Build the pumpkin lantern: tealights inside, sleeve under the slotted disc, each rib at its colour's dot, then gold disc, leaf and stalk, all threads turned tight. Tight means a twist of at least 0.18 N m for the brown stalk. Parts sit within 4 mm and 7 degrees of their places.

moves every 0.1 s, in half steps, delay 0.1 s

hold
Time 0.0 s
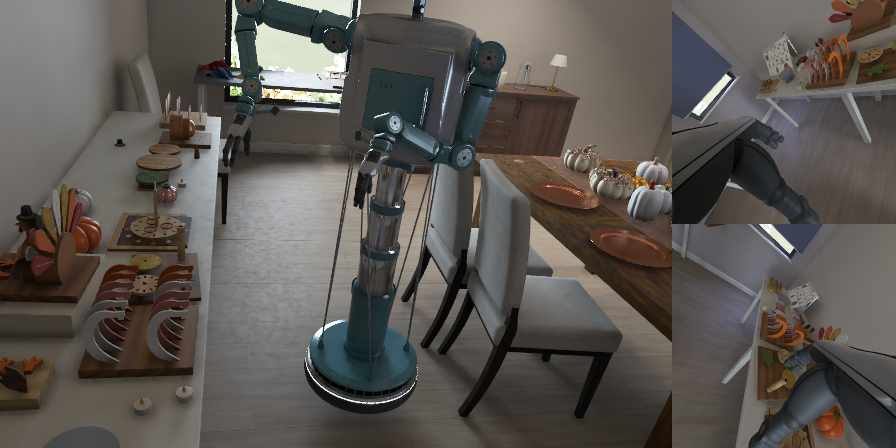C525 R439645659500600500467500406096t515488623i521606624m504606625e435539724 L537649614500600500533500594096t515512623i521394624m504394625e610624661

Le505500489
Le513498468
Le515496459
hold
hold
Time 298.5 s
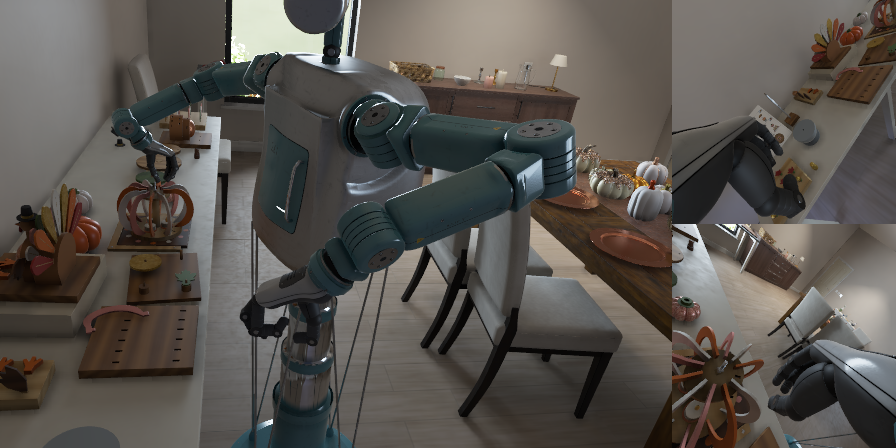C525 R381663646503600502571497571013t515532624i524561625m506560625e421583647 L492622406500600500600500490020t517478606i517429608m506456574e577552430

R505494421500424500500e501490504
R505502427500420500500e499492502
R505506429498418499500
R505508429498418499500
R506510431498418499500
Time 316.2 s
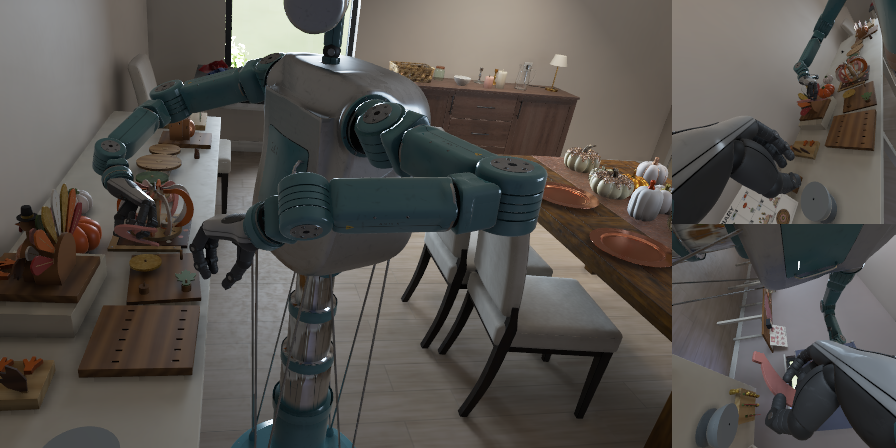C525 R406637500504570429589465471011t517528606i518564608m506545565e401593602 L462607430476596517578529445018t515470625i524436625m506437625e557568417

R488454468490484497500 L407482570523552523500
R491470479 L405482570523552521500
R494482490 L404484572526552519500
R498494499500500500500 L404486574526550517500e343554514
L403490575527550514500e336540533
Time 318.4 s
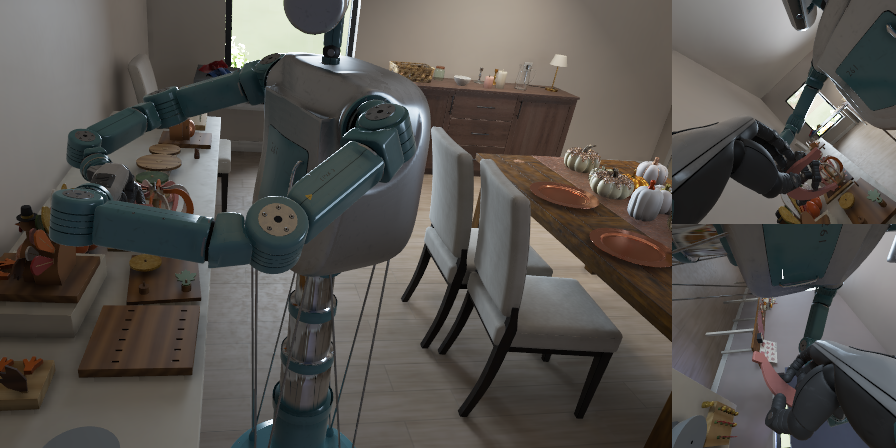C525 R404628494512566426591463482011t517528606i518564608m506545565e400593596 L413608477493574567509567427018t515470625i524436625m506437625e485593432

hold
hold
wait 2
Lt500493499i500504500m500504500
hold
Lt500494500i500504500m500505500
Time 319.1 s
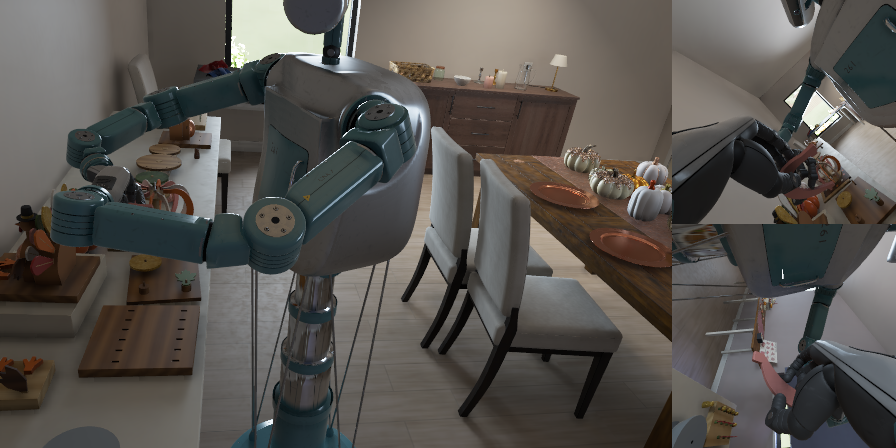C525 R404628493512566426591463482011t517528606i518564608m506545565e400593596 L414608478493574567509567427011t515465624i524439625m506440625e485593432

Lt500496500i500504500m500505500
Lt500496500i500504500m500505500
Lt500496500i500504500m500505500
Lt500501500i500505500m500500499
Li500505500m500499500
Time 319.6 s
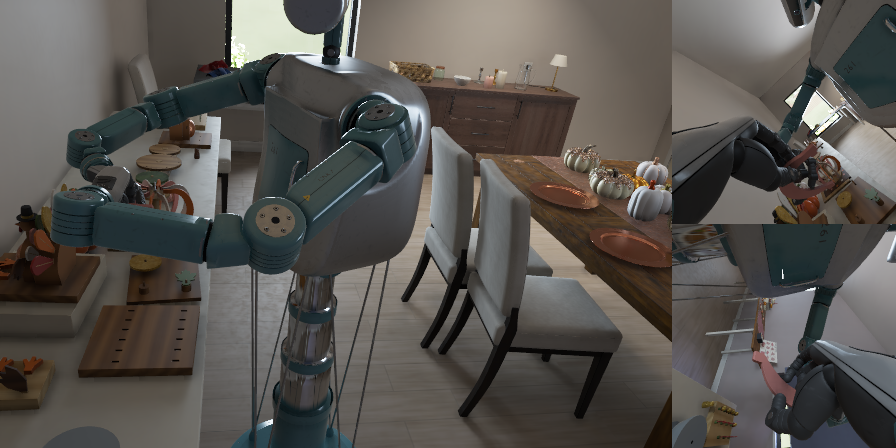C525 R404628494512566426591463482011t517528606i518564608m506545565e400593596 L414608478493574567509568427003t515462625i524444626m507445626e485593432

Lt501494498i500501499m500502499
Lt501489497i499501499m500505499
hold
Lt500492498
Li499503499
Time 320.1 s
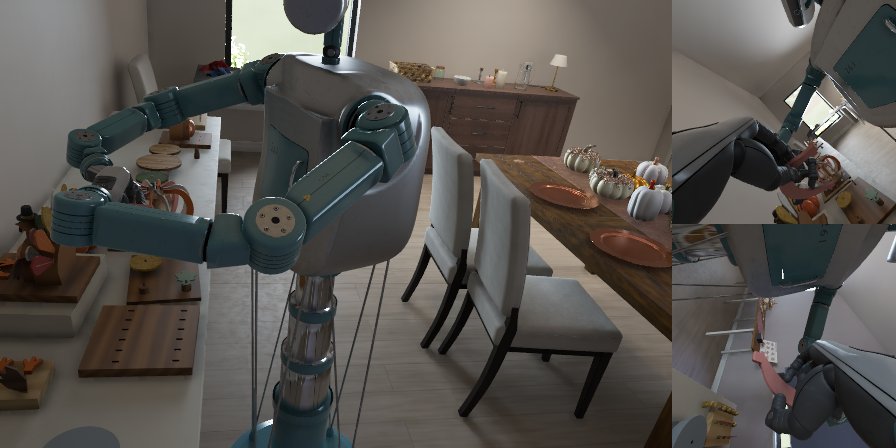C525 R404628494512566426591463482011t517528606i518564608m506545565e400593596 L413608478493574567509567427001t515461624i524444626m507445626e485593432

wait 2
Rt500501500i500498499
Rt501500500i500499500
Rt500499500i500501500
Rt500498500i500502500
Rt499497500i500503500
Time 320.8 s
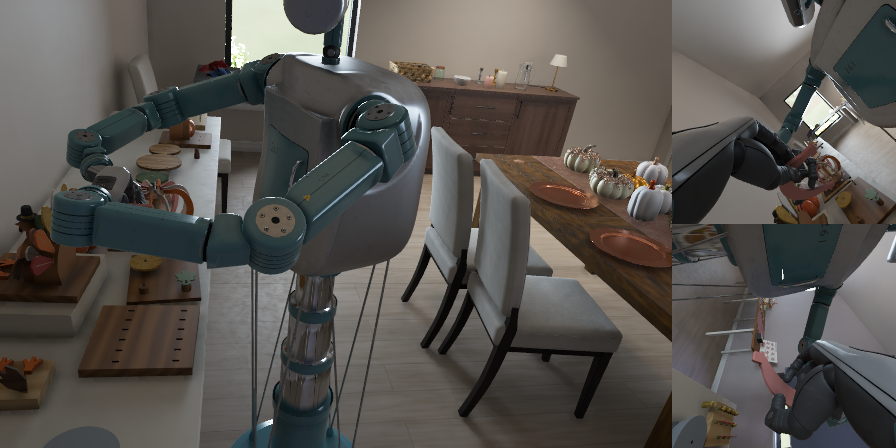C525 R404628493512566426591463482012t518528606i518565608m506545565e400593596 L413608478493574567509567427001t515461625i523444626m507445626e485593432

Rt499494501i499507500m500499504
Rt499496500m500500506
Ri499503499m500500506
Rm500500505
hold
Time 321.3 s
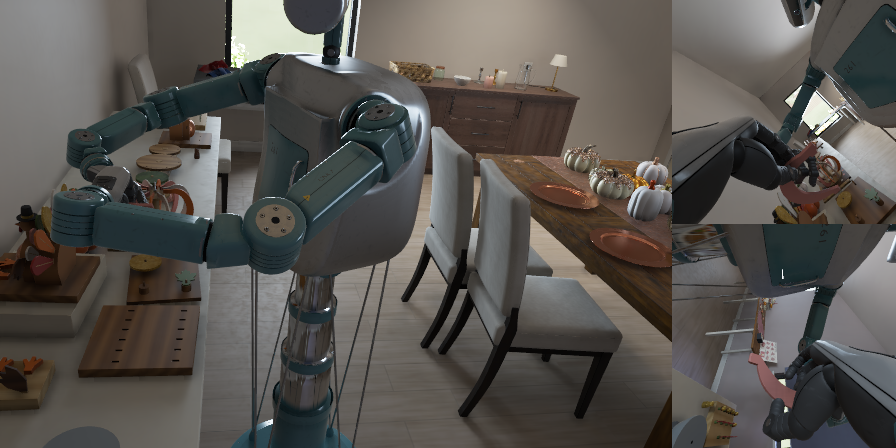C525 R404628493512566426591463482020t517522606i517571608m506544571e400593596 L413608478493574567509567427001t515461625i523444626m507445626e485593432

Rm500499502
hold
Rm500500501
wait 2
R497484518
R494466540
R490450568
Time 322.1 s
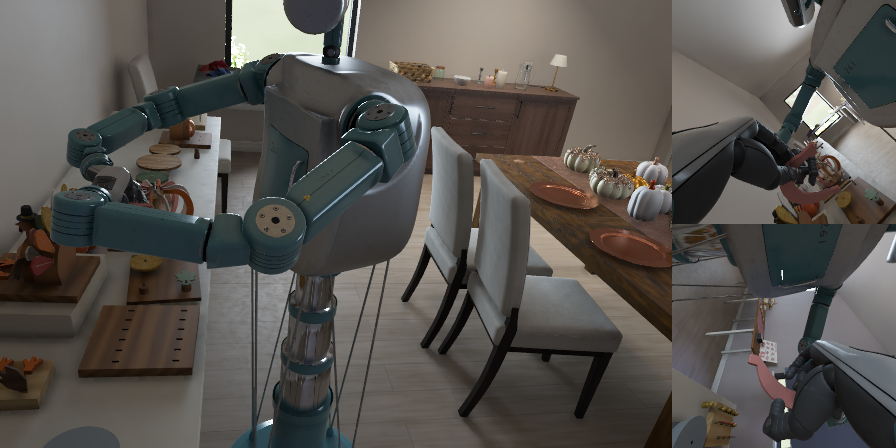C525 R404626496512566426591463481020t517522606i517571608m506544574e400592600 L413608478493574567509568427001t515461625i523444626m507445626e485593432

R488444590
R490448607e511464598
R496460617e522464603
R498468624e532468604
R497474626e540468598
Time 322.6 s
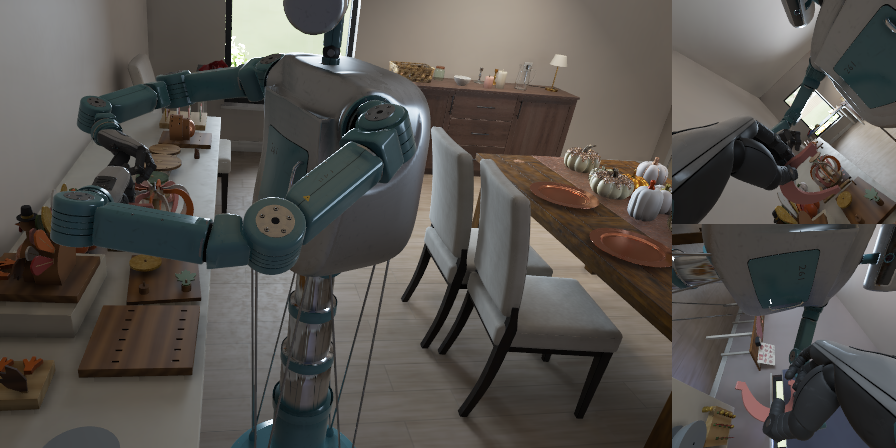C525 R402613525511566426591463481020t517522606i517571608m506544574e405583625 L413608478493574567509568427001t515461625i523444626m507445626e485593432

R497480626e546468591
R498482624500500500500e551462586 Lt500494498m499505497
R502486625506512500500
R504488623512526501500
R506488609520544501500
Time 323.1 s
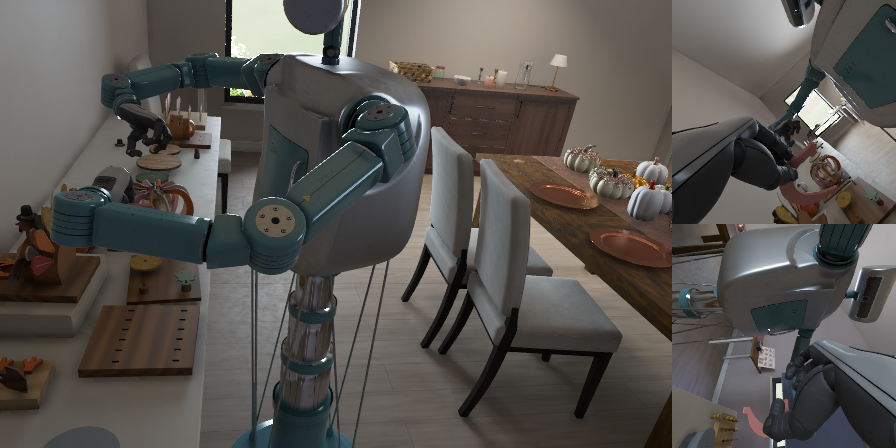C525 R402609554506568427590464474020t517522606i517571608m506544574e422572650 L413608478493574567509568427001t515461625i523444626m506446625e485593432

R507492591527560499500
R505492580531568494500
R506494578532570490500
R504496578530570487500e612436530
R502498577529570485500e606454520
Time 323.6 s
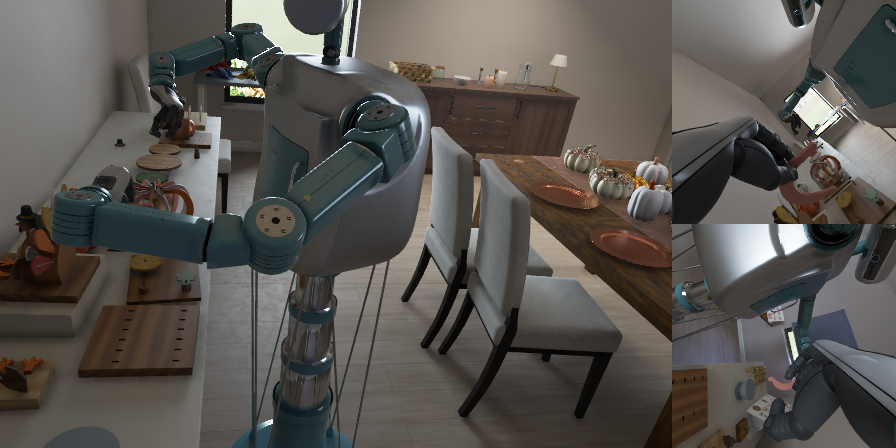C525 R403607581473586456553475419020t517522606i517571608m506544574e451551664 L413608478493574567509568427001t515461625i523444626m506446625e485593432

R502498579524570481500e599460510
R500500579523570477500e585456500
R498502578519570474500e571452490
R498506578516570471500e559458487
R498510578510570470500e547462486
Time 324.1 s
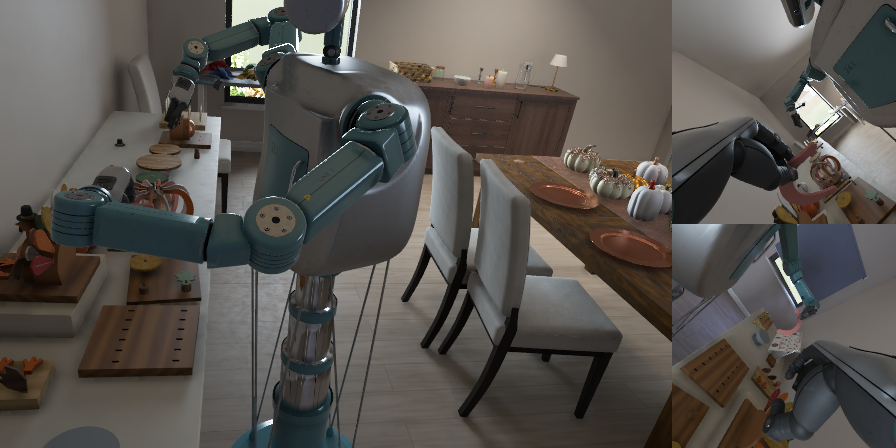C525 R403608600474596488497487401020t517522606i517571608m506544574e473540663 L414608478493574567509567427001t515461625i523444626m506446625e485593432

R497514580506570469500e535466487
R496524584502568469500e521466485
R495534579501560471500e506472487
R497542559501540482500e493486494
R499544533500520492500e487502501
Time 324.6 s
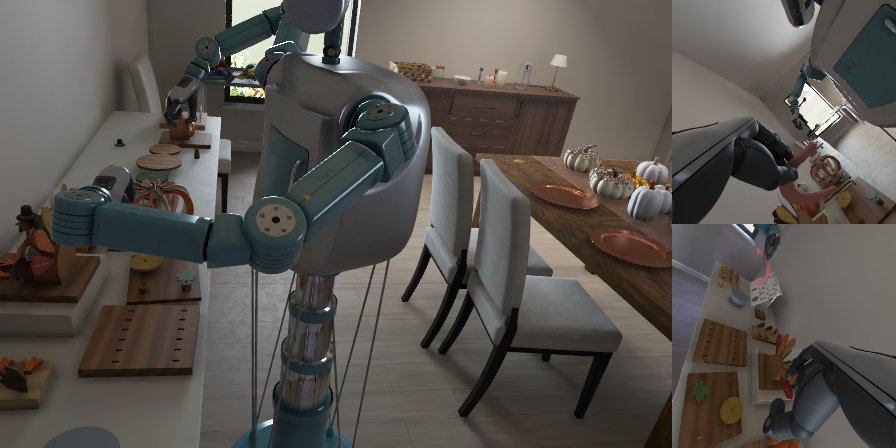C525 R404614621498600500441499419020t517522606i517571608m506544574e477534661 L414608478493574567509567427001t515461625i523444626m506446625e485593432

R501528513
hold
R501500498
hold
Lt499493498m500503499
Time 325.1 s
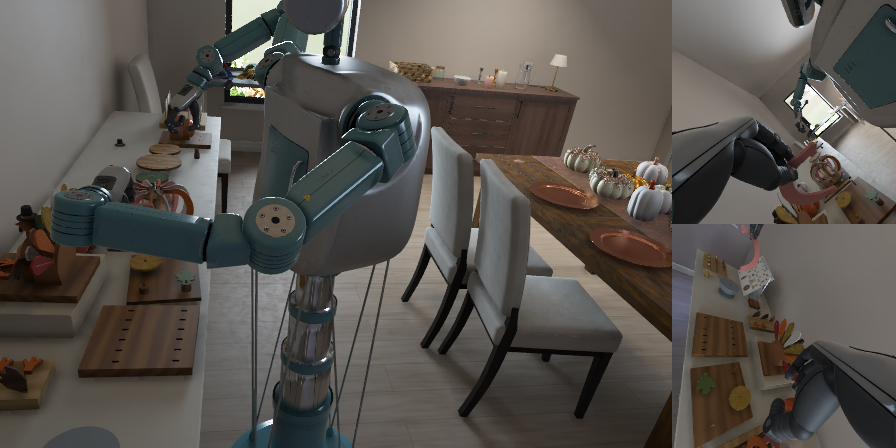C525 R404619624500600500437500422020t517522606i517571608m506544574e476534661 L414608478493574567509567427001t515461625i523444626m506446625e485593432

L499490502498496499500
L500474506496488499500
R500500500 L501462511494476498500
L505462514491462495500
L506466518489452495500e571480453
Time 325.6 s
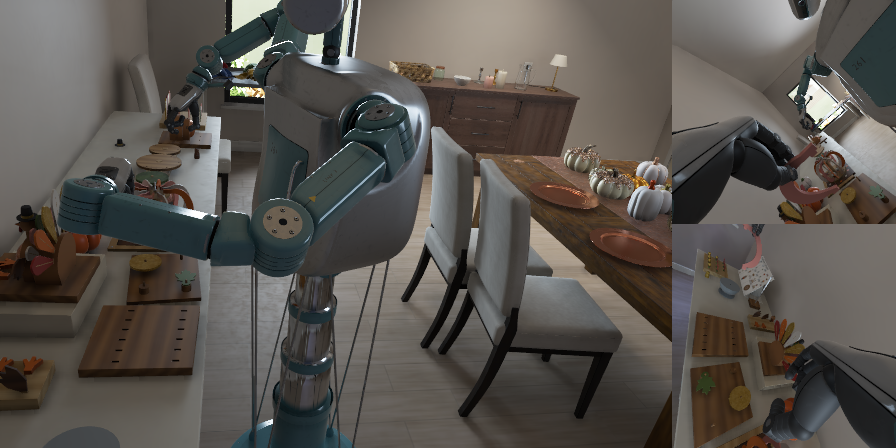C525 R404619624500600500437500422020t517522606i517571608m506544574e476534661 L413603479486576563519565426001t515461625i523444626m507445626e493592427

L506468518487448494500
L504470518487446494500
L501470519489446493500
L501472521491450494500e531420471
L501474519494456492500e516410479
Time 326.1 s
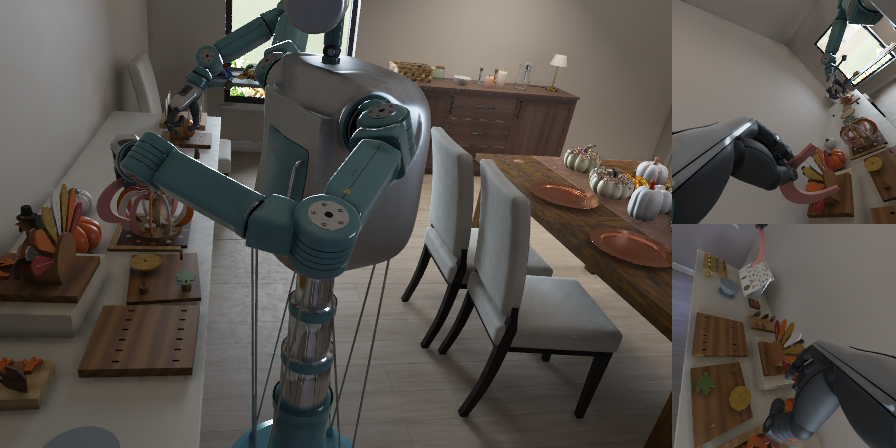C525 R404619624500600500437500422020t517522606i517571608m506544574e476534661 L413595484464585539558553439001t515461625i523444626m507445626e506578417

L502478515496460493500e507412489
L502478515496460493500e496436499
L502478517494458490500e484464504
L499476518495454488500t500494498m499505498e466484512
L497472520497448489500e449486520
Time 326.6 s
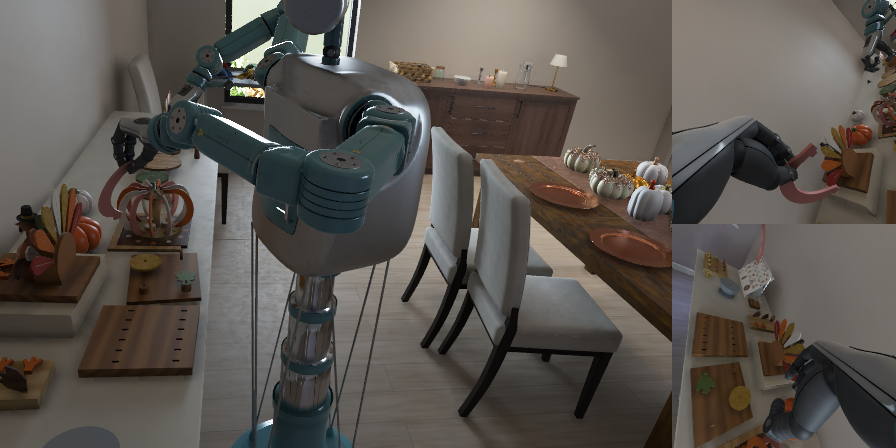C525 R404619624500600500437500422020t517522606i517571608m506544574e476534661 L414590487460589522579545459001t515461625i523444626m507445626e503564416

L495472519497446489500e436474529
L495470519497446487500
L496472522499446487500
L498474522499446487500
L499474520500446485500
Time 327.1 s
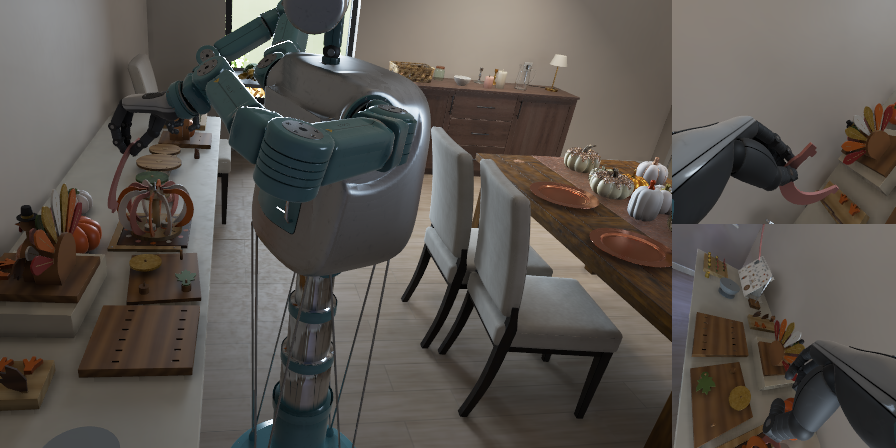C525 R404619624500600500437500422020t517522606i517571608m506544574e476534661 L413583492464593502593536500001t515461625i523444626m506446625e485555427

L497474520502446484500
L497476520504446486500e439452575
L497476520504446486500e453440574
L499476520506446487500e467428578
L499476520507446488500e477426579
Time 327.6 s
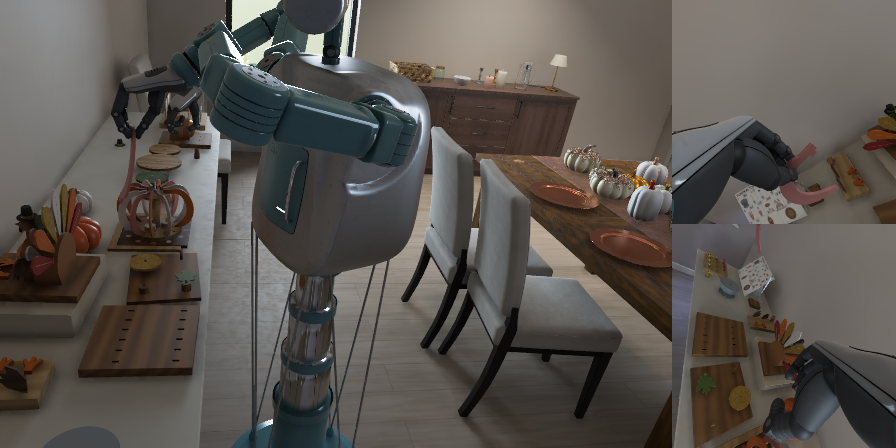C525 R404619624500600500437500422020t517522606i517571608m506544574e476534661 L413577497479597491586523545001t515461625i523444626m506446625e471540446

L497476520507446489500e485430579
L496476522509448490500e491438578
L496476522510450492500e496444578
L498476524510452492500e501450575
L499480527508462494500e502460569
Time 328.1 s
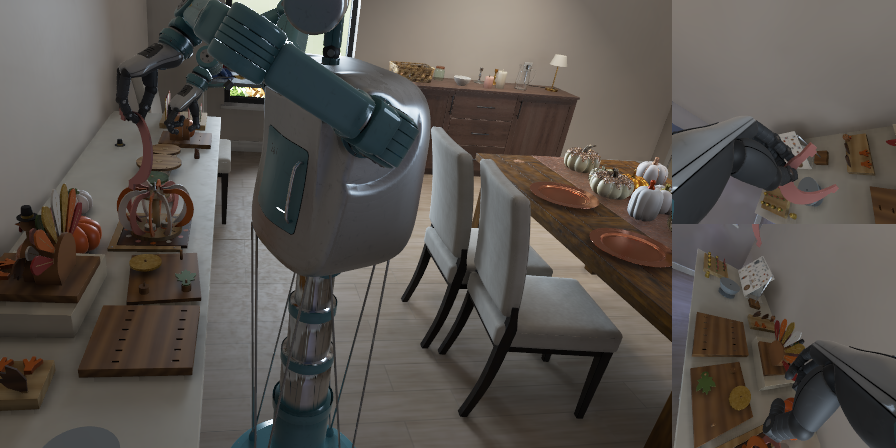C525 R404619624500600500437500422020t517522606i517571608m506544574e476534661 L413571502492599492557511581001t515461625i523444626m506446625e469525466

L500496523505476497500e502478548
L498506516502488501500e499492527
L498506506e499498510
hold
hold
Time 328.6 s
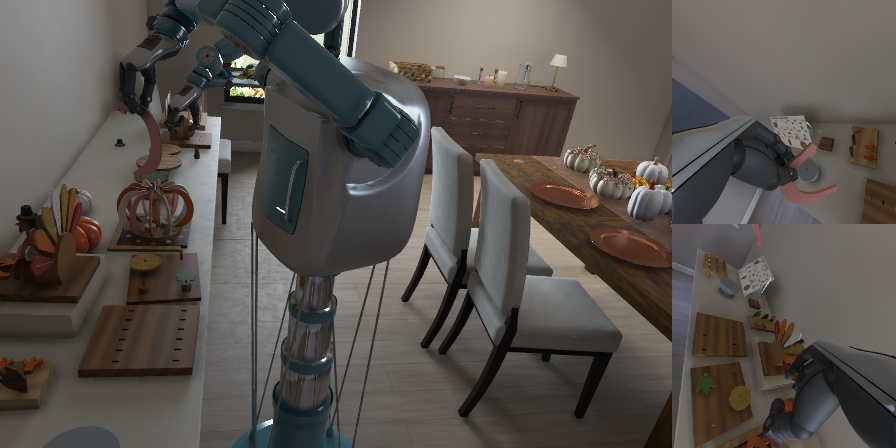C525 R404619624500600500437500422020t517522606i517571608m506544574e476534661 L413570507495600494543507590001t515461625i523444626m506446625e470522473

hold
hold
B499497500
B497492500
B495485500
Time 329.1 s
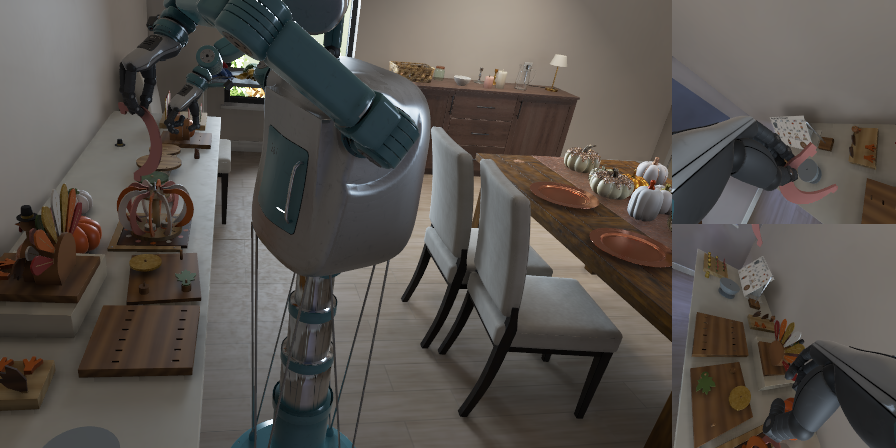C525 R404619625500600500437500422020t517522606i517571608m506544574e476534662 L413570507495600495544507590001t515461625i523444626m506446625e469522475

B492479500
B489472500
B487466500
B486461500
B484456501
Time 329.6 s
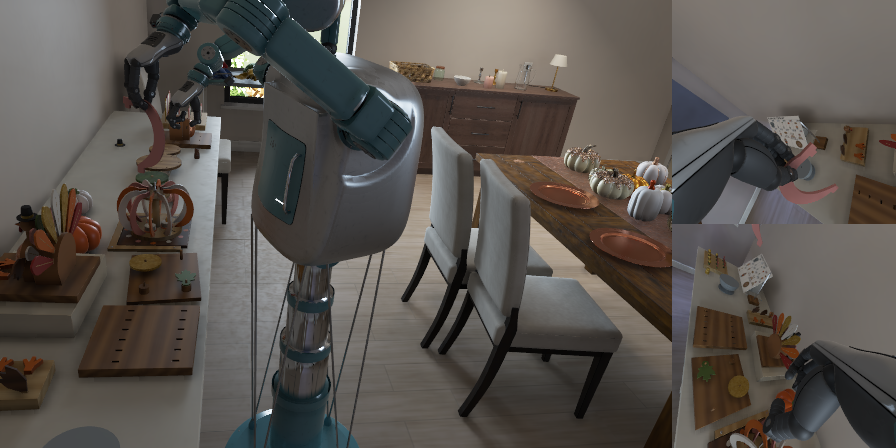C525 R402619640500600500437500422020t517522606i517571608m506544574e473534679 L411570522495600495544507590001t515461625i523444626m506446625e467522492

B482451501
B480446500
B479443500
B478440500
B477437500
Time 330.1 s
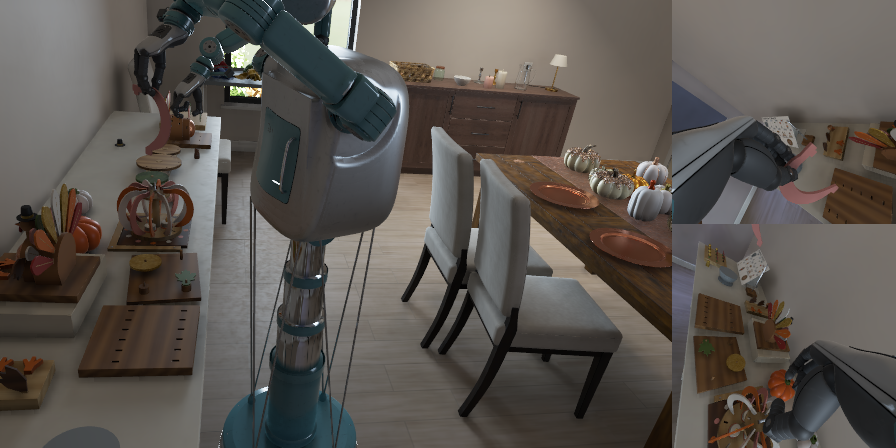C525 R397619670500600500437500422020t517522606i517571608m506544574e468534711 L406570553495600494543507590001t515461625i523444626m506446625e462522523

B476435500
B475434501
B475433501
B475433500
B476434500
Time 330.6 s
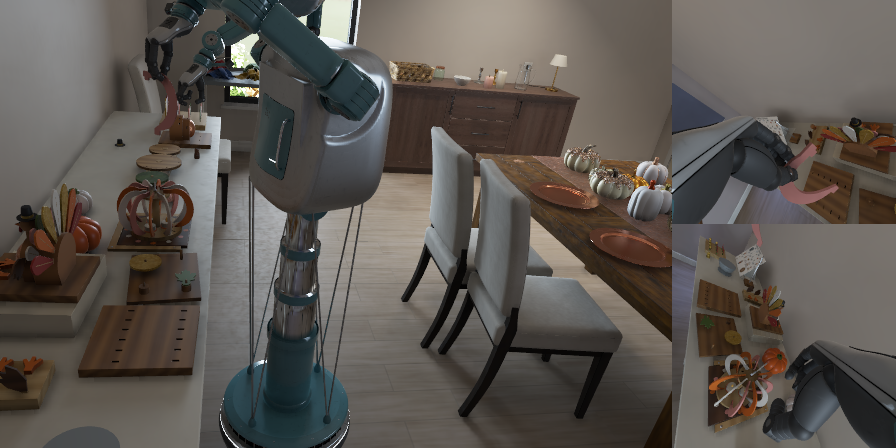C525 R390619712500600500437500422020t517522606i517571608m506544574e462534749 L399570595495600494543507590001t515461625i523444626m506446625e456522562

B476435500
B477437501
B478439501
B479443500
B480447500
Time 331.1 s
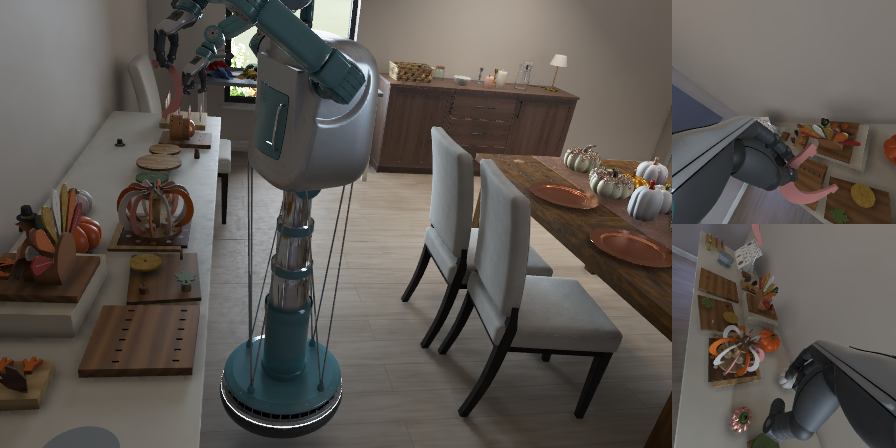C525 R384619748500600500437500422020t517522606i517571608m506544574e455534785 L393570631495600494543507590001t515461625i523444626m506446625e450522598

B482451500
B484455500
B485460500
B487466500
B490473500
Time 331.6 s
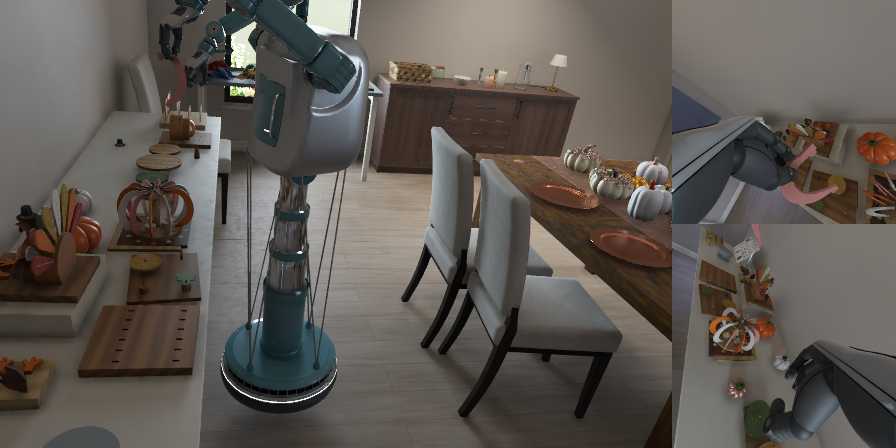C525 R380619771500600500437500422020t517522606i517571608m506544574e451534810 L389570654495600494543507590001t515461625i523444626m506446625e446522623

B492479501
B495485501
B497491500
hold
hold
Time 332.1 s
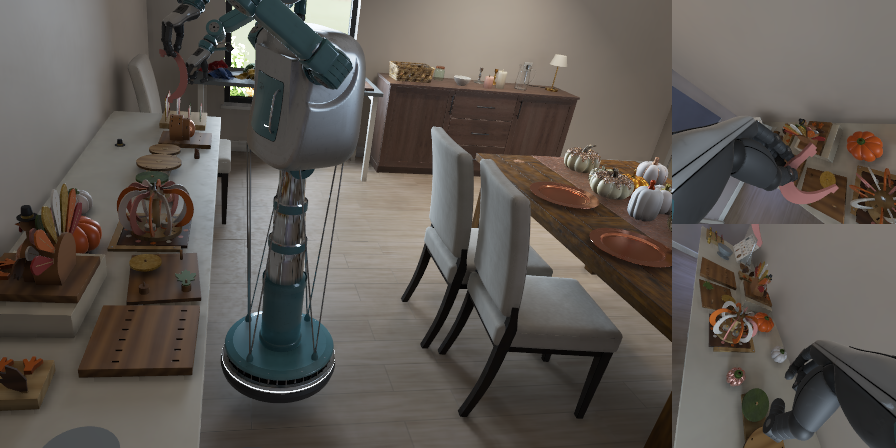C525 R378619781500600500438500422020t517522606i517571608m506544574e450535818 L388570664495600494543507590001t515461625i523444626m506446625e445522630

hold
hold
hold
hold
R500504500e501510502 L500504500
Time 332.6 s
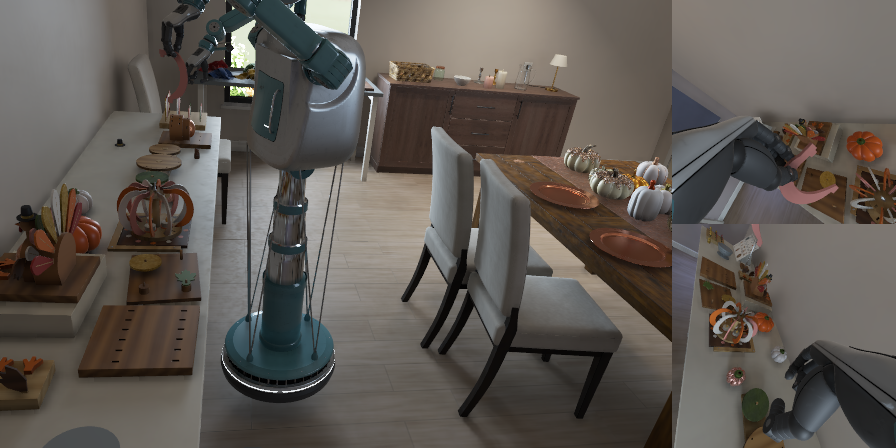C525 R378619780500600500438500422020t517522606i517571608m506544574e450534818 L388570663495600494543507590001t515461625i523444626m506446625e445522630

R501512498e507526506 L501512498e491524494
R500522500e509542506 L500522500e486542490
R500530500e509550505 L498532499e486552490
R500540500e507558504 L498540499e486558492
R500548500e505562503 L500548500e486562492
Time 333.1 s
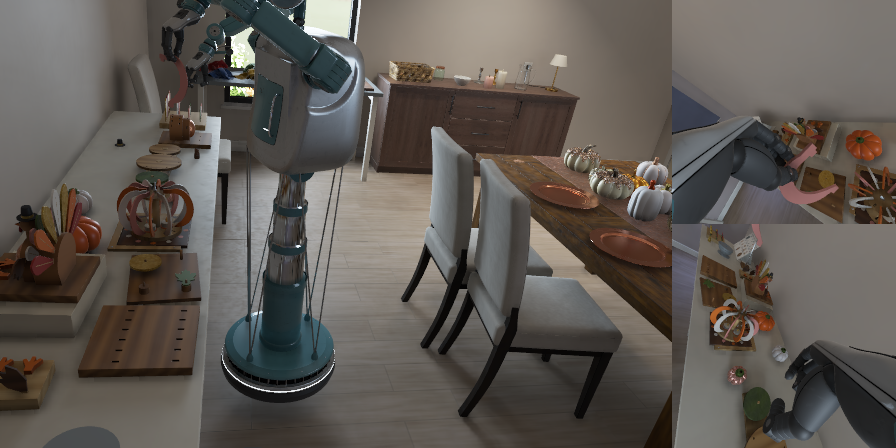C525 R378624780500600500438500422020t517522606i517571608m506544574e452545819 L388575663495600494543507590001t515461625i523444626m506446625e442532628

R498552499e503562503 L500554500e484566491
R500550500e502558501 L500550500e488560493
R500544500e504554499 L498546499e491550495
R500542500e504550499 L500542500e495542497
R500540500e502548499 L500540500e496540499
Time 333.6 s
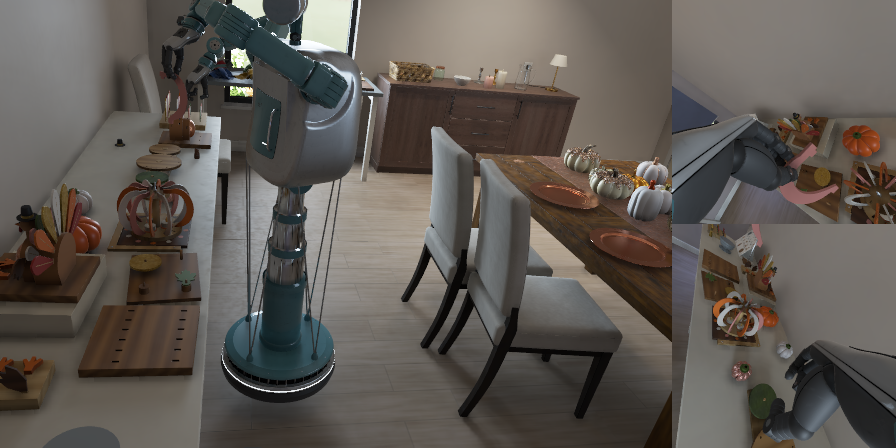C525 R378638780500600500438500422020t517522606i517571608m506544574e453560819 L388589663495600494543507590001t515461625i523444626m506446625e439547626

R500542500e503548497 L500540500e496540499
R500544500e503550497 L500544500e495542497
R500542500e503550497 L500544500e495540497
R500540500e503546497 L500540500e497538497
R500542500e501548496 L500542500e495538497
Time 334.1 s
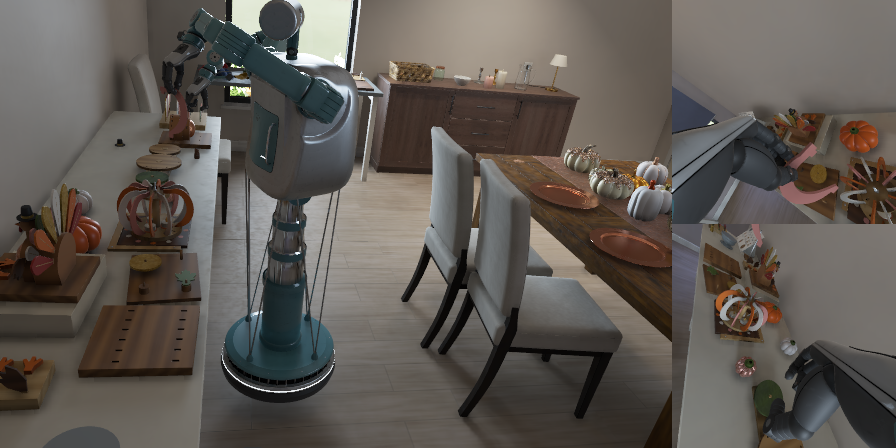C525 R378648780500600500438500422020t517522606i517571608m506544574e454573818 L388599663495600494543507590001t515461625i523444626m506446625e437557626

R500542500e501546496 L500542500501500498500e495538497
R500540500e501544496 L498540499e495536497
R500536500e502542494 L498536499e497534497
R500538500e502544494 L500538500e495536497
R500538500e502546494 L500538500e495536497
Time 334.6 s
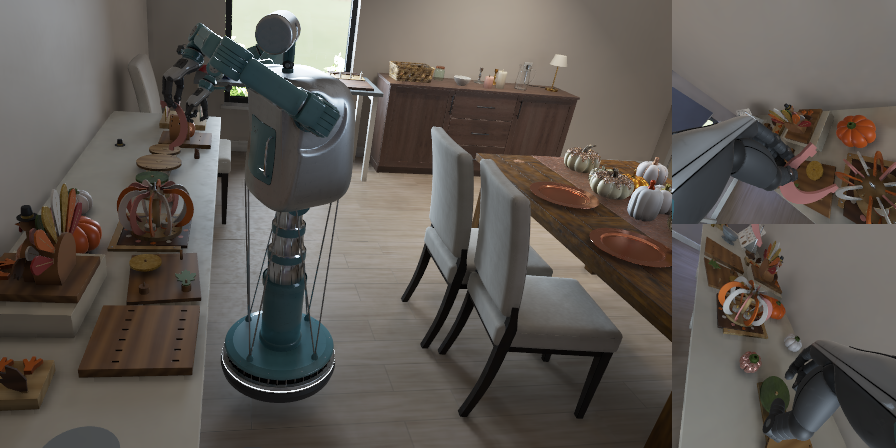C525 R378659780500600500437500422020t517522606i517571608m506544574e454584817 L387610663496600495543507590001t515461625i523444626m506446625e436567625

R500538500e503544495 L500538500e495534497
R500538500501500498500e502542494 L500538500e495534497
R500538500e502544492 L500540500e495536497
R500544500e504550493 L500544500e493538496
R501544498e506550493 L500542500e493538496
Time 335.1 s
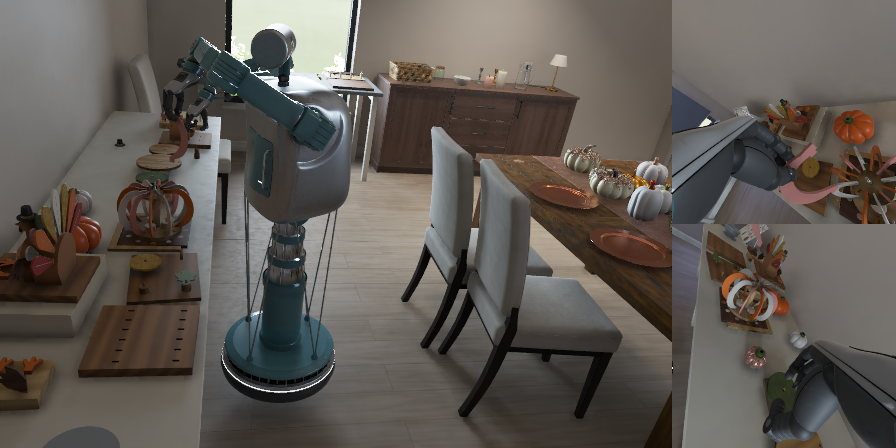C525 R378670780501600500437500422020t517522606i517571608m506544574e455596816 L387622663496600495543507590001t515461625i523444626m506446625e434576624

R500542500e506548491 L502540501e493536496
R500540500e507548489 L502540501e493536496
R500538500e509550490 L500538500e493536496
R500530500e511548489 L500530500e494532498
R502520501499500502500e511538490 L502520501e496522499
